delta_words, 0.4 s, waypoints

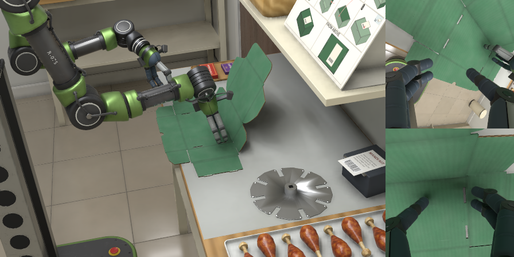R 11 968 1486, 25 97 0, 18 -5 -98, 69, tips 0 -44 146, 12 43 147, -12 42 146. L -159 886 1663, 41 86 -29, 55 -49 -67, 54, tips 0 36 145, 12 -35 146, -12 -35 146. Base. Camera 996, -4 54 84, 100 7 0

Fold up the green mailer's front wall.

R down 13 open 1t500500500i500500500m500500500 L left 42 down 62 near 81 tipnear 4 ccw 12 tipleft 5 open 1t500500500i500500500m500500500 B501500500
